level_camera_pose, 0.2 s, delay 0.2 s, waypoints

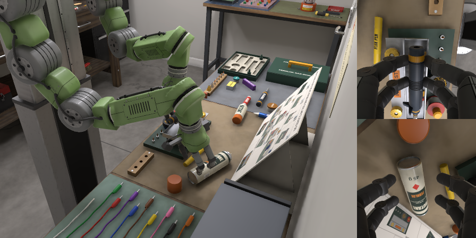R 59 612 696, 16 97 20, -52 -9 85, 57, tips 18 -36 147, 18 37 147, -18 36 147, -18 -36 146. L -10 575 870, -6 99 -9, -87 -1 49, 15, tips 18 15 145, 18 -16 145, -18 -16 145, -18 15 145. Base. Camera 1551, 0 56 83, 100 -1 0
R515653424516597520448491585057t500500500i500500500m500500500r500500500 L498644468494599491413499549015t500500500i500500500m500500500r500500500 B500500500

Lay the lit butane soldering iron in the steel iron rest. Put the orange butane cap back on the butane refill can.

R515655424516598513436500577058 L498643467494599491412500548000t500465479i500549462m500550459r501453465 B500501500
